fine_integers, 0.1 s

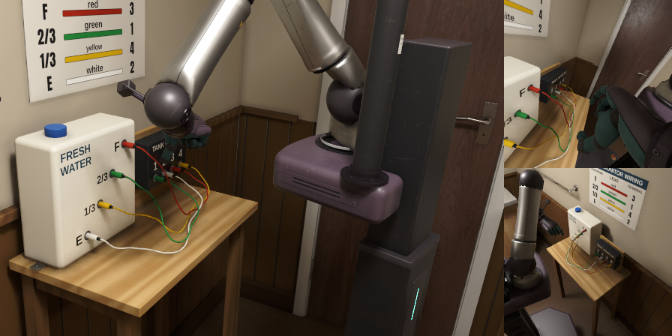R 316 276 1063, 41 -20 -89, 21 -93 31, 40, tips 15 9 116, 15 85 116, 7 43 74, -10 40 66, -21 39 60. Base. Camera -423 996 1420, 56 -75 -35, -78 -62 8
31575,27565,106256,27920,3884,5710,3970,1472,928,11559,1492,8454,11642,658,4342,7448,-977,4011,6595,-2138,3869,5957,0,0,0

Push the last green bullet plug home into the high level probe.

done
